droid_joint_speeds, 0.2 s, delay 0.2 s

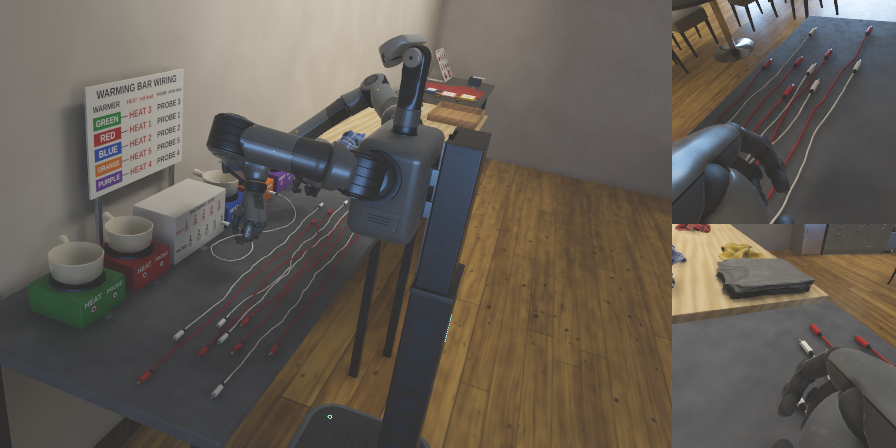R joints 89 79 -119 103 -109 83 11, 455 -432 62, 39 -27 -88, -70 -71 -9, 9, tips 17 28 107, 26 64 109, 6 43 74, -13 40 66. L joints 95 42 -103 98 -81 90 43, 439 100 106, 39 12 -91, 78 -57 26, 8, tips 17 -29 107, 26 -64 109, 6 -44 75, -13 -40 66. Torso joints 700. Base. Camera -207 1378 827, 25 -88 -41, -93 -33 13

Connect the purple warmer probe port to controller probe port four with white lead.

[-0.10, -0.07, 0.07, -0.19, 0.28, 0.15, 0.35, 0.91, 0.000, 0.000, 0.000, 0.000, 0.000, 0.000, 0.000, 0.000, 0.000, 0.000, 0.000, 0.000, -0.14, 0.48, -0.15, 0.01, 0.06, 0.04, 0.11, 0.91, 0.000, 0.000, 0.000, 0.000, 0.000, 0.000, 0.000, 0.000, 0.000, 0.000, 0.000, 0.000, 0.000, 0.000, 0.000, 0.00]
